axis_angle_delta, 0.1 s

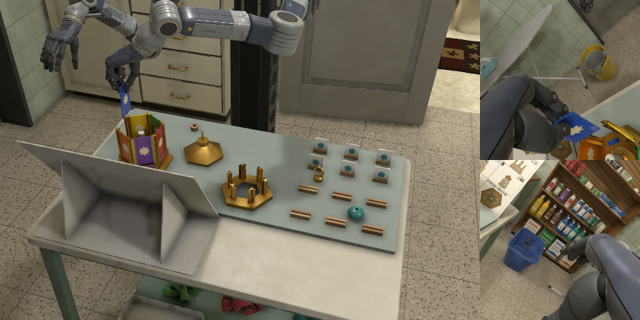R 421 -432 1003, 42 4 -90, 90 9 43, 96, tips 15 -12 123, 21 106 124, 4 106 125, -13 107 122, -28 104 102. L 581 -120 1086, 12 -6 -99, -14 99 -7, 0, tips 15 -41 123, 24 -52 125, 6 -53 125, -10 -42 56, -22 -41 51. Base. Camera 1598 583 1813, -73 -27 -63, -35 94 1

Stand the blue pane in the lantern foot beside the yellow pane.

right position: 0.0 0.0 0.0; rotation: 0.67 -0.21 0.71 0.1
left position: 0.2 -1.8 -0.9; rotation: -0.04 -0.29 -0.96 3.1; thumb: 0.8 -4.4 -3.1; index: -0.6 2.5 -1.4; middle: -0.2 2.2 -1.5; ring: 0.0 0.0 0.0; little: 0.0 0.0 0.0
base: 0.0 0.0 0.0
